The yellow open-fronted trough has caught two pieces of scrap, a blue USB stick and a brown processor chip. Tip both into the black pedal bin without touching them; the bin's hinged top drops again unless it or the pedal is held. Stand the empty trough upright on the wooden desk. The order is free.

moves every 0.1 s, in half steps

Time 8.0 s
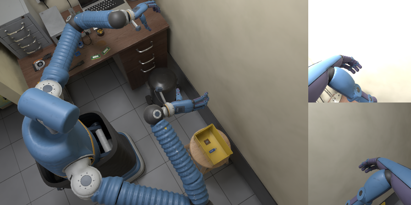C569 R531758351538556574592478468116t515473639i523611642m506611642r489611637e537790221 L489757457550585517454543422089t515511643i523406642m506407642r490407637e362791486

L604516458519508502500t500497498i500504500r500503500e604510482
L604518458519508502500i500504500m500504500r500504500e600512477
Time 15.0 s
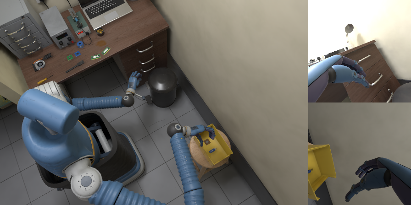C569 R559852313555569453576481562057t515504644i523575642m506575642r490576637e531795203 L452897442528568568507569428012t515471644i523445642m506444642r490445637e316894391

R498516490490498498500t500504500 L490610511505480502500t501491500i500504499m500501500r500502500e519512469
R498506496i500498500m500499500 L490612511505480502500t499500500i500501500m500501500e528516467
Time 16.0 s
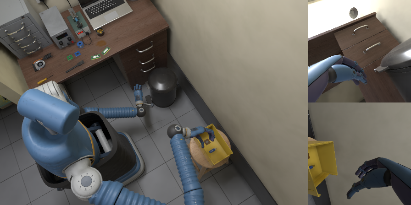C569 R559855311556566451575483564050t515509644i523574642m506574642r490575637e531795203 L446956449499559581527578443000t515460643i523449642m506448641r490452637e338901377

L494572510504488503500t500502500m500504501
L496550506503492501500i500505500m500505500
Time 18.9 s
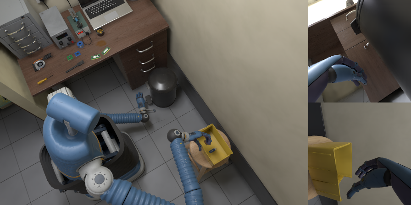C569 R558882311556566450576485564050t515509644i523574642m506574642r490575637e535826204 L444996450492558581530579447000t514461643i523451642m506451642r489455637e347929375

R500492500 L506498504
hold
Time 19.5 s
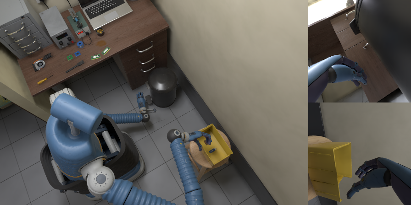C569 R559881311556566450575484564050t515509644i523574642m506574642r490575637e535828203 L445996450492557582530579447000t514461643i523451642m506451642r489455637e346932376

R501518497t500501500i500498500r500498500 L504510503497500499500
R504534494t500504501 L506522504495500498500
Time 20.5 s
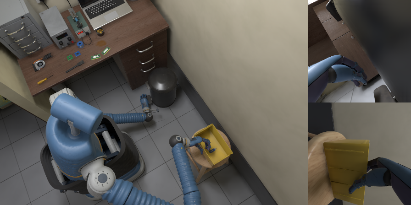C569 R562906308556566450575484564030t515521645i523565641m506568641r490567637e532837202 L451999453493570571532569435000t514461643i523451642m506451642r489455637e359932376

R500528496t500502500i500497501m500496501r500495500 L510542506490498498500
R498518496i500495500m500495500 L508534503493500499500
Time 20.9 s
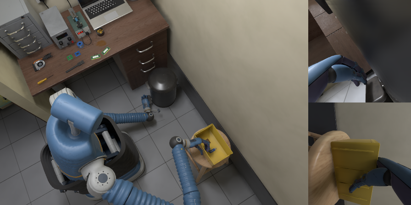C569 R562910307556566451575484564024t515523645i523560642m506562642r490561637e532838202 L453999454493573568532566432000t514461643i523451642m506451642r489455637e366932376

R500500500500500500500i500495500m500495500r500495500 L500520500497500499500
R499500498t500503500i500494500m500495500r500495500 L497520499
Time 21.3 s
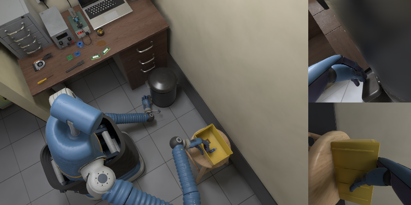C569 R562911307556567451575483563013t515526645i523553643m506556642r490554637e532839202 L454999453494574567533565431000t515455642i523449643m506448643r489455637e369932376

Rt499503500i500494500m500495500r500495500 L495532504t503477494i496518491m499511495
Rt500499500i500494500m500495500r500495500 L495532504t501488497i497513495m499509497
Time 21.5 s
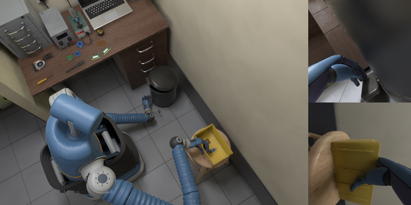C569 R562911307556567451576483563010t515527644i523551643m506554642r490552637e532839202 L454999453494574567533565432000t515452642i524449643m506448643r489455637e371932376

Rt500499500i500495500m500495500r500495500 L494532505t500490497i497513495
Ri500500499m500495500 L494530505t501490497i498513495
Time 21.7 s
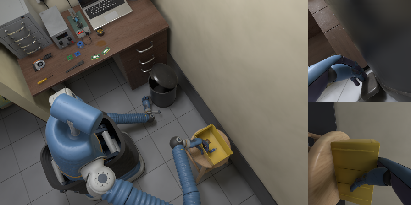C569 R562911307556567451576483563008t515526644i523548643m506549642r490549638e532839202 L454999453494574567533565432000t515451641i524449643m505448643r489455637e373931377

Rt500507500i499495497m500499499r500499499 L494526505t502478493i496519491m500512494r500503500
Rt501520499i497489495m500497497r500497498 L495520504t501484496i496515493m500510496
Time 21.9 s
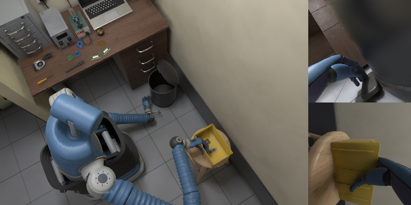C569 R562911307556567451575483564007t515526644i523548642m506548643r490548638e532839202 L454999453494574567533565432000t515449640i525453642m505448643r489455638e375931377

Rt502532496i496483492m500494495r500496498 L495514504t501490498i496508496m500509497
Rt503533495i495482491m500492496 Lt500498500i496504498m500507498
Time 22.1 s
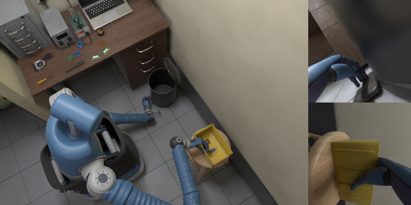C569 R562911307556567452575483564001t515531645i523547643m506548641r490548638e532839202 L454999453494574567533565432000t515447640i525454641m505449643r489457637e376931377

Rm500492496r500495498 Lt500503502i497503499m501506498
R500490500t503529495i497481490r500494497 Lt501504501i498502499
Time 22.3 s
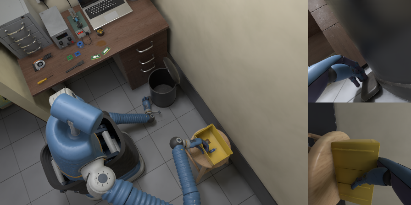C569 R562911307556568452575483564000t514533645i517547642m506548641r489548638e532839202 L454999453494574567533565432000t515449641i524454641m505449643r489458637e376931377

R500480500498500496500 Lt501503501
R500466500500502491500t502529495 L496506502i498503499
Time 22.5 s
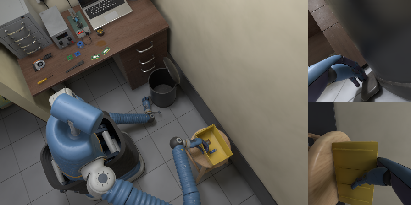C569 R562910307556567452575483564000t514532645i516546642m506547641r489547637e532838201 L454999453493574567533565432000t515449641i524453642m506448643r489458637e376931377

R498454501502502490500 Lm500506498
R496444502504500489500e502482495
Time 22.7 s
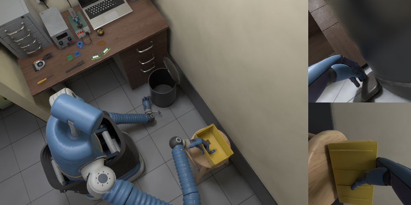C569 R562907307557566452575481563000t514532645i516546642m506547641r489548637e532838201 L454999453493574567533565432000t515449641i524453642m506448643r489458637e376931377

R496442500506500490500e501480493
R496446500506500490500e500484491
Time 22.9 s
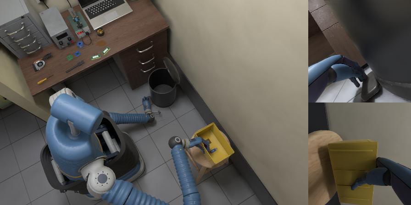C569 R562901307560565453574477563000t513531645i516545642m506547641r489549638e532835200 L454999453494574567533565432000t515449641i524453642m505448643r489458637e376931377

R497452499506500490500e498490492
R498460501505500491500
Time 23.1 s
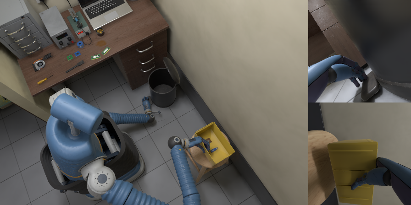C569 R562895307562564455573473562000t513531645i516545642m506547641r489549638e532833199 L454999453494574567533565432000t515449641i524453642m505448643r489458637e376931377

R498474501504500494500
R496486502
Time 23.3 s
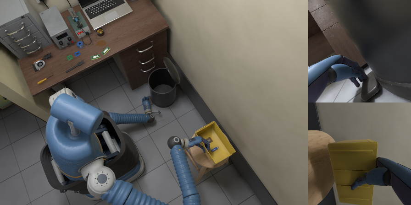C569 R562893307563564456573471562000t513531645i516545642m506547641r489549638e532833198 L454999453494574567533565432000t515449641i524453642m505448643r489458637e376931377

hold
Rt502530495
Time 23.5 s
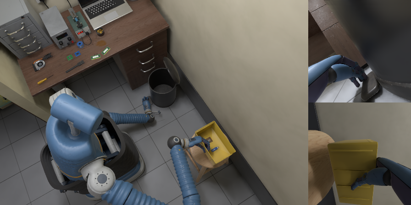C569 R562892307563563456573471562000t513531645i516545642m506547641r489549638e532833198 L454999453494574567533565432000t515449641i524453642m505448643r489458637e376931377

R498496501501500497500
hold
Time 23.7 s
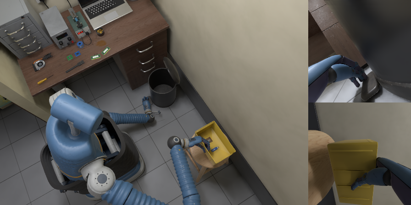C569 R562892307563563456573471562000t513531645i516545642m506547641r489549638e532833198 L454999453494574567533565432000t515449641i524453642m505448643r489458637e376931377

hold
R494492507502498499500
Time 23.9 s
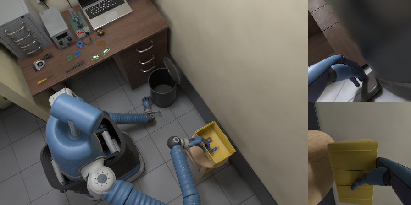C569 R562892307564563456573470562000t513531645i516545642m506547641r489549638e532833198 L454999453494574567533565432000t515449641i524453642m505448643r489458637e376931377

R492488515503496501500
R484480527504492505500
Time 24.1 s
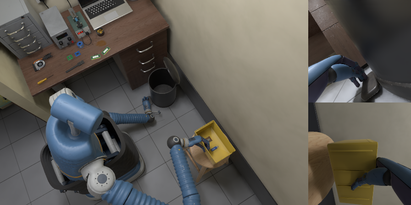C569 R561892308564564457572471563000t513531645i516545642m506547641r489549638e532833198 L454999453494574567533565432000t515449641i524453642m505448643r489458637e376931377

R478474537506486508500
R469468552509482509500t501530495e509488514
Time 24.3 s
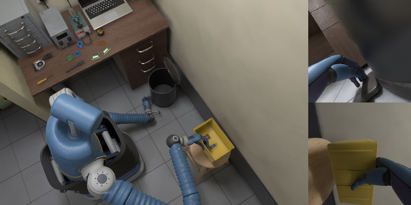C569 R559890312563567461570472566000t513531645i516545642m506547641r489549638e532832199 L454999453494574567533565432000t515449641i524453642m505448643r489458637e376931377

R464462564510478513500e512484521
R459456577512474516500e513484523
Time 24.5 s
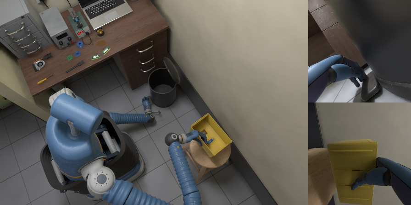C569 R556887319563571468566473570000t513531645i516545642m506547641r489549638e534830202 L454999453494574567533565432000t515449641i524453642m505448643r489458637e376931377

R456454580511472519500e514488524
R454450586513470518500e514486529
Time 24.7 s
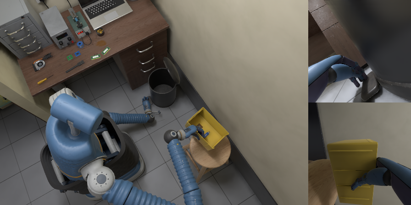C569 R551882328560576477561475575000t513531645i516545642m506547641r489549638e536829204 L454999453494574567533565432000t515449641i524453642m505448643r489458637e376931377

R454454586513470518500e514486529
R456450585513470518500e515484531
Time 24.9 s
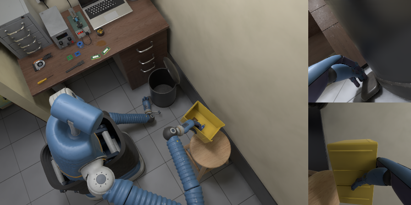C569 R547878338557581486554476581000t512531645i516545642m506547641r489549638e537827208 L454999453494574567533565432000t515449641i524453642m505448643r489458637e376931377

R456454585513470518500e515486531
R454454586514470520500e514488533
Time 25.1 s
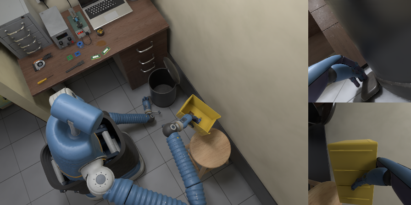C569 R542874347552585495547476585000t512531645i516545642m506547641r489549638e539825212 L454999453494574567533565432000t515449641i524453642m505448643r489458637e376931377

R452454585512472521500e514488540
R450456581512472521500e512490541
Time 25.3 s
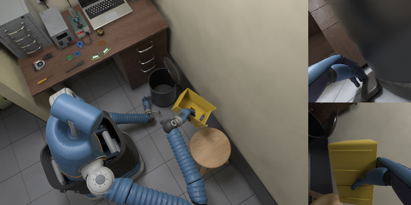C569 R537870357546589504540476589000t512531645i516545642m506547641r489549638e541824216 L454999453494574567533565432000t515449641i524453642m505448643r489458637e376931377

R447458580513472523500t501530495m499493496e512490543
R443460580511472524500
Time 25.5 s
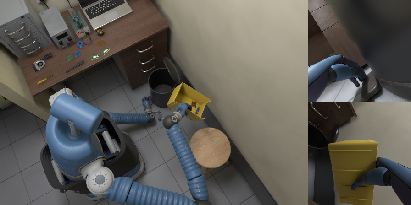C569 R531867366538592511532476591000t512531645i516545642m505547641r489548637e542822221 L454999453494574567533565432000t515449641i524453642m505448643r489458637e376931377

R440462579509474524500
R436464579509474524500e511498557
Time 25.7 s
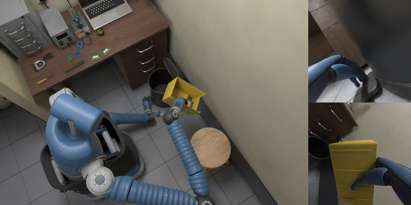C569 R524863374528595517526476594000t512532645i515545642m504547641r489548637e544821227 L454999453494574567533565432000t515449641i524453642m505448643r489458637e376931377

R435466577509476524500e510496559
R435468577509476524500e509496562
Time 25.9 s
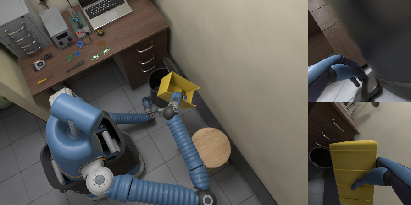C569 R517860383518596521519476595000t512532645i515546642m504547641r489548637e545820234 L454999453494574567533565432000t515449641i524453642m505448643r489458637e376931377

R435466577509474524500i503482490m501494496r501496498
R433466578507474525500
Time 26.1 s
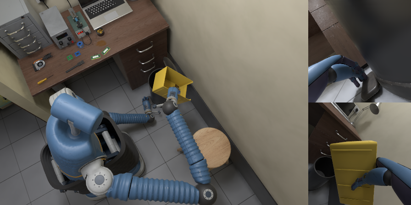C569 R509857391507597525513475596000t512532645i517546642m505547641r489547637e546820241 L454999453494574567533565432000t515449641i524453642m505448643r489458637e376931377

R433468578507474525500t502530494i502483491
R436470579507476525500i500487494m500493496r500496498e501506572
